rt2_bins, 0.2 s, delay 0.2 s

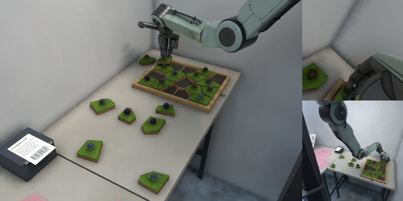R 717 73 68, 0 0 -100, 70 -71 0, 26, tips 20 34 148, 31 79 150, 8 78 150, -13 50 69. Base. Camera -337 622 671, 73 -33 -59, -40 -92 2

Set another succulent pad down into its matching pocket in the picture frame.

0 128 128 124 128 128 128 231 127 128 129 128 128 128 128 128 128 127 129 127 128 128 128
